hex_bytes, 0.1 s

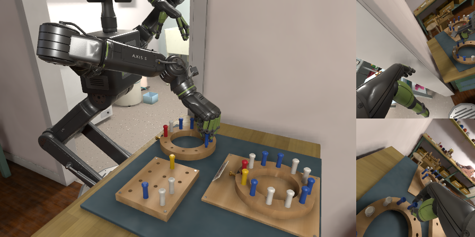R 89 369 660, 4 100 -1, 86 -4 -51, 1, tips 15 36 124, 16 58 125, 7 45 62, -10 43 56, -22 41 51. L -28 132 1052, 0 100 0, -96 0 26, 96, tips 15 12 123, 21 -106 124, 4 -106 125, -13 -107 122, -28 -104 102. Camera 441, 0 43 90, 100 0 0

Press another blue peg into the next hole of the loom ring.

800800800800800800FFF800800800800800800800800800800800800800800800800800800800800800000800800800800800800800800800800800800800800800
